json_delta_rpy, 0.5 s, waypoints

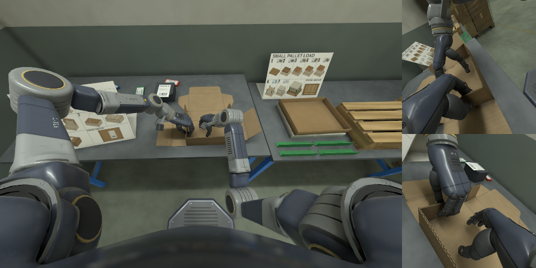R 509 -21 45, -9 15 -99, 89 46 -1, 60, tips 16 18 126, 21 88 128, 4 99 126, -12 100 121, -28 99 105. L 493 77 42, -8 -6 -99, -12 99 -5, 0, tips 12 -45 122, 24 -56 124, 8 -58 127, -11 -43 56, -22 -42 51. Base. Head 0 57. Camera 105 0 647, 54 0 -84, 0 -100 0

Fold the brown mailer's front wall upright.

{"right": {"position": {"x": -1.8, "y": -2.2, "z": 48.0}, "rotation": {"roll": -9.2, "pitch": 3.3, "yaw": -17.9}, "grip": 0.87, "thumb": {"thumb_x": -0.5, "thumb_y": -20.5, "thumb_z": -1.7}, "index": {"index_x": 0.0, "index_y": 8.2, "index_z": -2.3}, "middle": {"middle_x": 0.0, "middle_y": -3.4, "middle_z": -1.0}, "ring": {"ring_x": 0.0, "ring_y": -3.0, "ring_z": 0.7}, "little": {"little_x": 0.6, "little_y": -2.0, "little_z": 1.3}}, "left": {"position": {"x": -1.3, "y": 1.6, "z": -2.4}, "rotation": {"roll": 0.3, "pitch": -0.3, "yaw": -0.1}, "thumb": {"thumb_x": 6.0, "thumb_y": -15.0, "thumb_z": -6.0}, "index": {"index_x": -1.4, "index_y": 6.6, "index_z": -2.4}, "middle": {"middle_x": -2.4, "middle_y": 9.2, "middle_z": -4.1}, "ring": {"ring_x": 0.2, "ring_y": 0.1, "ring_z": 0.0}, "little": {"little_x": 0.4, "little_y": 0.0, "little_z": 0.0}}, "base": {"forward": -0.2, "left": -0.1, "turn_left": 0.0}}
